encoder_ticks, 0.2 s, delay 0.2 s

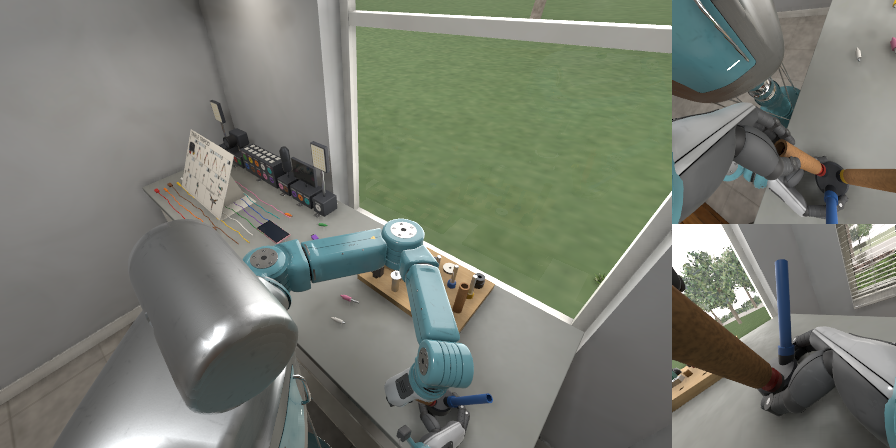R joints 57 15 -96 87 144 26 -11, 459 156 17, -3 93 -37, 100 3 0, 60, tips 15 9 124, 24 85 125, 7 83 125. L joints 95 27 -87 113 100 -97 -74, 384 118 150, 39 25 -89, 87 21 44, 18, tips 16 -30 124, 24 -62 126, 6 -64 125. Torso joints 274. Base. Camera 286 -167 863, -11 75 -65, 99 9 -6
2695,2214,958,3035,3689,2349,1925,60,15,9,124,24,85,125,7,83,125,3134,2356,1054,3338,3184,942,1201,18,16,-30,124,24,-62,126,6,-64,125,274,0,0,2048

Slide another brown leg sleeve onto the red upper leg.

2693,2214,959,3034,3687,2348,1926,45,16,31,121,23,75,125,6,72,123,3116,2366,1044,3329,3156,954,1174,4,16,-34,123,23,-60,125,6,-62,124,274,0,0,2048
